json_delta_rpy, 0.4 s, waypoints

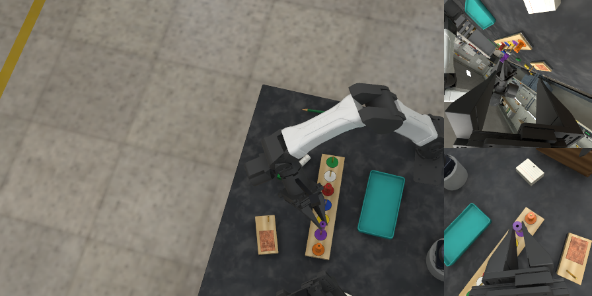R 315 -22 94, -48 51 -72, 72 69 2, 15. L 301 141 119, 16 -85 -50, 79 42 -45, 75. Camera 342 571 1801, 13 -40 -91, -98 -17 -7

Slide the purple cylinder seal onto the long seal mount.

{"right": {"position": {"x": -0.5, "y": 0.5, "z": -3.4}, "rotation": {"roll": 0.0, "pitch": 0.4, "yaw": -0.4}, "grip": 0.06}, "left": {"rotation": {"roll": 0.0, "pitch": 0.1, "yaw": -0.1}}}
